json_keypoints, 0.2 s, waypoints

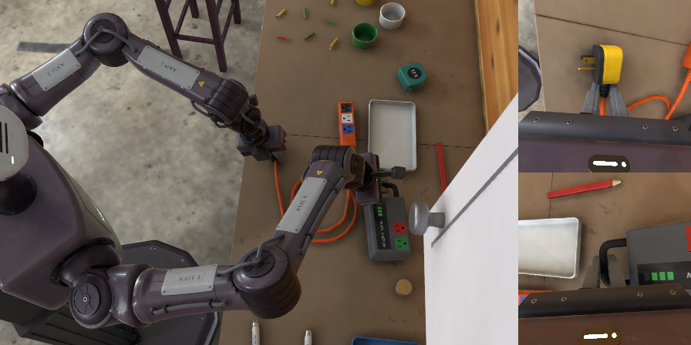R 696 -339 950, 51 -18 -84, -59 -78 -19, 12. L 557 -105 921, 25 -22 -94, 72 -61 33, 15. Camera 217 -558 2073, 22 35 -91, 78 -62 -5
{"right": {"points": [634.7, -317.5, 1050.6, 705.2, -326.8, 952.6, 686.2, -351.7, 946.5]}, "left": {"points": [526.5, -78.7, 1034.0, 569.0, -115.6, 926.6, 544.1, -94.1, 915.0]}}

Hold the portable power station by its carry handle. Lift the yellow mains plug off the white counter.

{"right": {"points": [634.7, -315.7, 1051.0, 702.1, -329.3, 952.1, 690.1, -345.1, 948.2]}, "left": {"points": [526.9, -78.2, 1034.3, 564.2, -110.5, 924.5, 549.8, -98.1, 917.8]}}
